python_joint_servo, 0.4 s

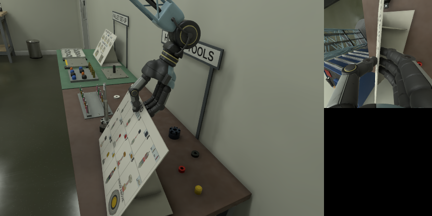R joints 37 45 -11 82 6 81 -5, 524 -451 249, -35 31 -88, 64 -61 -47, 0, tips 0 -12 175, 30 10 177, 0 9 177, -30 9 177. Torso joints 572. Camera 15 -759 580, 80 36 -48, 45 -89 9
arm.servo_j([0.645, 0.790, -0.189, 1.433, 0.098, 1.418, -0.095])
arm.gripper.move(0.000)
arm.move_thumb(0.000, -0.012, 0.175)
arm.move_index(0.030, 0.010, 0.177)
arm.move_middle(0.000, 0.009, 0.177)
arm.move_ring(-0.030, 0.009, 0.177)
torso.move(0.572)

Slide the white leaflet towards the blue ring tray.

arm.servo_j([0.670, 0.789, -0.197, 1.431, 0.088, 1.421, -0.122])
arm.move_thumb(0.000, 0.000, 0.170)
arm.move_index(0.030, 0.003, 0.174)
arm.move_middle(0.000, 0.003, 0.174)
arm.move_ring(-0.030, 0.003, 0.174)
